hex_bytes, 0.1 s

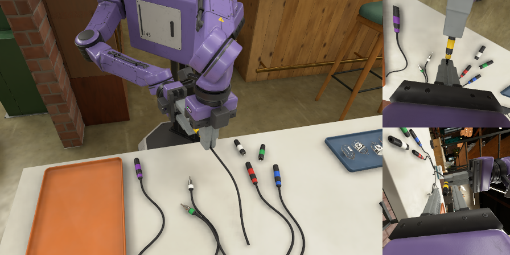R 7 434 489, 45 0 -90, 0 -100 0, 32. L 44 427 421, 0 100 -1, 90 1 44, 4. Camera 524, 1 67 74, 100 -1 0

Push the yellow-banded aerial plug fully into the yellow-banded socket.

800800800800800800AA27448888147FE803837FFF
